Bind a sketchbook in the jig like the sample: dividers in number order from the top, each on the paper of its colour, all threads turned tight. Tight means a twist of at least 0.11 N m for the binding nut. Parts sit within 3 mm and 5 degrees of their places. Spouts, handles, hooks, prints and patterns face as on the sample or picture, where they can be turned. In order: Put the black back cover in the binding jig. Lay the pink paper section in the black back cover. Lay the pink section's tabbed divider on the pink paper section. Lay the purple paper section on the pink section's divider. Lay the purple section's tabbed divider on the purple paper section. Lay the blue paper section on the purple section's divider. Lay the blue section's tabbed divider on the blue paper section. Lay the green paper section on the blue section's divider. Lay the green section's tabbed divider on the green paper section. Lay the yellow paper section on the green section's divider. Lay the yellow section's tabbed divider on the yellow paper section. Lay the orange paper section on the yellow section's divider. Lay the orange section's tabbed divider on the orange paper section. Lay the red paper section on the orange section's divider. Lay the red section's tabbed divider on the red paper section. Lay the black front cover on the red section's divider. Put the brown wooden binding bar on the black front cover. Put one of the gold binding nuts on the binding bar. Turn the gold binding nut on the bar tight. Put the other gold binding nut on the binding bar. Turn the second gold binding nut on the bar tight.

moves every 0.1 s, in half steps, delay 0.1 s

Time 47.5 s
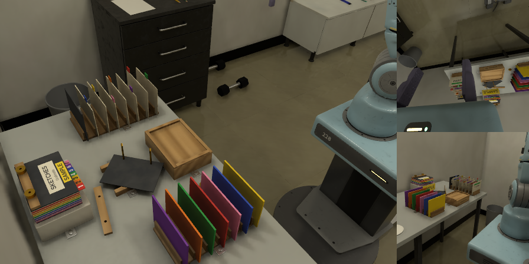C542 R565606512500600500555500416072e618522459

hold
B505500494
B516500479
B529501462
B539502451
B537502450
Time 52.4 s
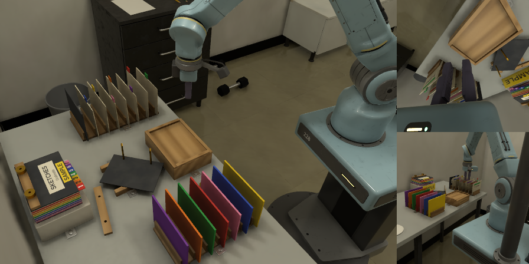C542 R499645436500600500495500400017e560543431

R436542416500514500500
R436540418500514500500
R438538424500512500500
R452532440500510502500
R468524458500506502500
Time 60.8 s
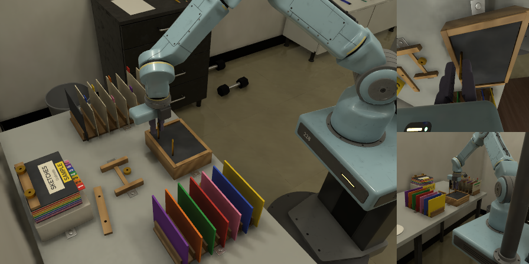C542 R483667431500600501582500557018e543564451

hold
R500498500
R502494500
R504480502
R506464504
R506448502500502500500
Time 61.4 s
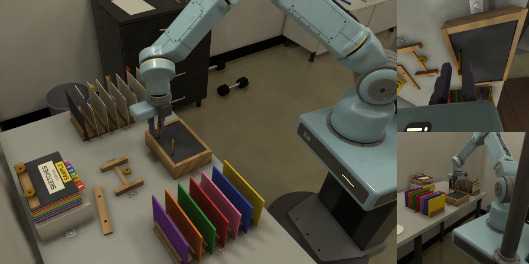C542 R484662431500600500582500557019e545561452

R506442498500508498500
R510452488504522496500
R516468476506536494500
R522482464508548492500
R526492460512558492500
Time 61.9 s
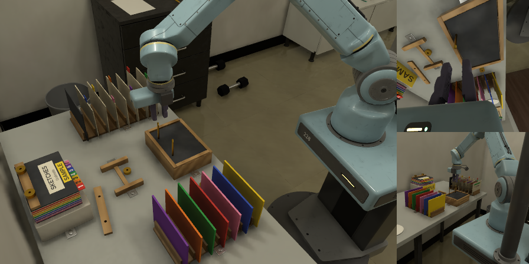C542 R488651427504600503594495534019e549554445

R528496458514562494500
R528496458514560496500
R528494460516560498500
R528494458516560502500
R526496458516560504500
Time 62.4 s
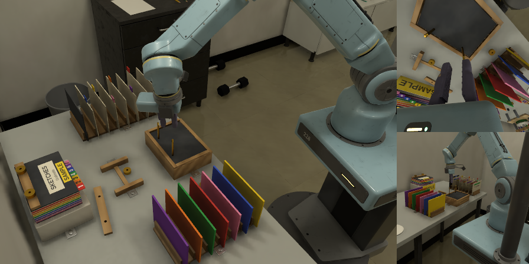C542 R495650415511599512597493475019e552551429

R526496458516560506500
R526496458516560508500
R526494458516560510500
R526496458516558514500
R526496456514558516500
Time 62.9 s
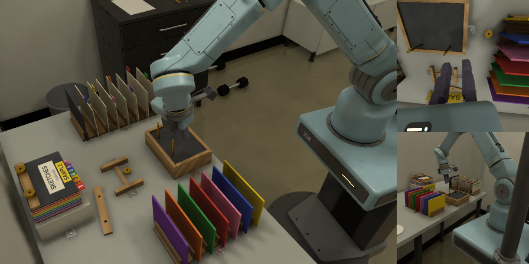C542 R502649404512597520571506430019e556549417

R526496456512558518500e524492458
R524496458512560520500
R524494458510560520500
R524496456506560522500
R524496456504560524500
